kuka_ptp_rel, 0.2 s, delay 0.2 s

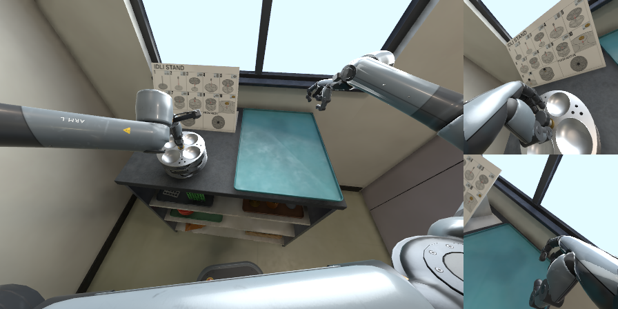R joints 57 81 -52 86 90 -53 19, 675 -405 178, -1 17 -99, 100 6 0, 22, tips 17 20 107, 26 73 109, 6 43 74, -13 40 67. L joints 105 74 -110 132 56 -67 108, 544 148 152, 0 -2 -100, -95 -30 1, 37, tips 17 -20 123, 26 -73 124, 6 -73 125, -13 -40 67. Torso joints 655. Base. Head -5 50. Camera 126 -6 545, 64 -6 -77, -9 -100 0

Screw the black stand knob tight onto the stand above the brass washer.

R: PTP_REL {A1 0.03, A2 -0.02, A3 0.01, A4 -0.08, A5 0.05, A6 -0.04, A7 -0.07}
R: GRIP(22.1)
L: PTP_REL {A1 -0.09, A2 -7.52, A3 3.01, A4 -8.45, A5 13.73, A6 -10.23, A7 17.67}
L: GRIP(37.2)
